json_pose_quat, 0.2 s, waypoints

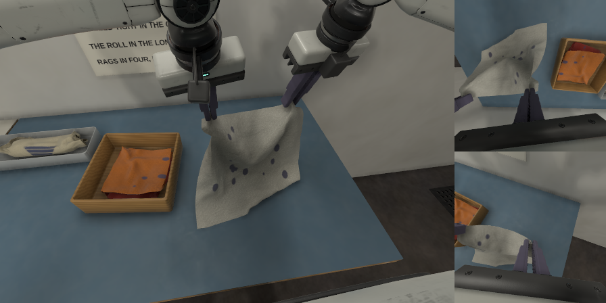R 515 -230 232, 33 9 -94, 17 -98 -3, 10. L 498 -38 232, 35 -8 -93, -6 99 -11, 2. Base. Head -10 50. Camera 146 -14 519, 63 -11 -76, -18 -98 0
{"right": {"position": [0.515, -0.230, 0.232], "rotation": [0.030, -0.982, -0.083, -0.169], "gripper": 0.010}, "left": {"position": [0.498, -0.038, 0.232], "rotation": [0.179, -0.038, 0.982, -0.049], "gripper": 0.002}, "base": [0.000, 0.000, 0.000], "head": [-0.177, 0.871]}

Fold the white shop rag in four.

{"right": {"position": [0.504, -0.229, 0.264], "rotation": [0.029, -0.980, -0.052, -0.189], "gripper": 0.008}, "left": {"position": [0.494, -0.034, 0.266], "rotation": [0.201, -0.018, 0.978, -0.044], "gripper": 0.004}, "head": [-0.179, 0.871]}
